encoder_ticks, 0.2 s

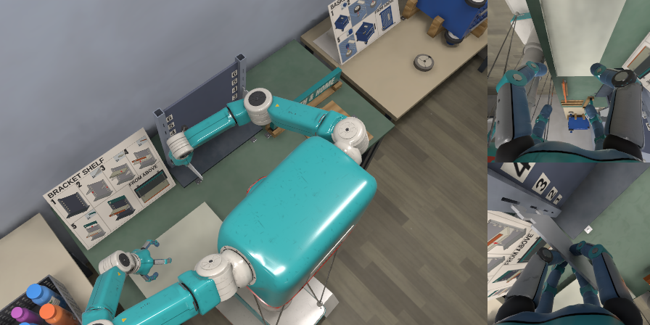R joints 78 8 -82 64 -117 80 82, 510 9 219, 26 -13 -96, -96 12 -27, 0, tips 0 -3 121, 11 0 122, 0 4 122, -6 0 123. L joints 56 97 -88 126 -67 41 60, 285 330 258, -5 -49 -87, 77 53 -35, 80, tips 0 47 124, 47 0 123, 0 -47 123, -47 0 123. Torso joints 562. Base. Camera -205 453 1788, 31 -34 -89, -73 -69 1
2932,2135,1118,2772,715,2960,2985,0,0,-3,121,11,0,122,0,4,122,-6,0,123,2682,3146,1046,3482,1288,2517,2727,80,0,47,124,47,0,123,0,-47,123,-47,0,123,562,0,0,2048

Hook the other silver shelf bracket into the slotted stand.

2934,2134,1119,2765,717,2959,2980,0,0,24,95,-28,0,82,0,-34,78,33,0,77,2682,3146,1045,3482,1288,2517,2727,80,0,47,124,47,0,123,0,-47,123,-47,0,123,562,0,0,2048
